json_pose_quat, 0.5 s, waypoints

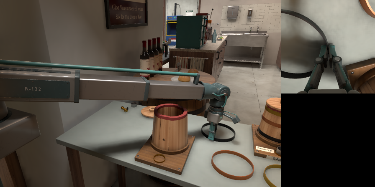R 637 -667 19, -7 2 -100, -96 26 7, 3. Base. Camera -225 -718 557, 84 42 -36, 44 -90 -2
{"arm": {"position": [0.637, -0.667, 0.019], "rotation": [0.021, 0.607, -0.794, -0.030], "gripper": 0.003}, "base": [0.000, 0.000, 0.000]}

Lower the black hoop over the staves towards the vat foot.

{"arm": {"position": [0.607, -0.630, 0.209], "rotation": [0.017, 0.772, -0.635, -0.020], "gripper": 0.000}}
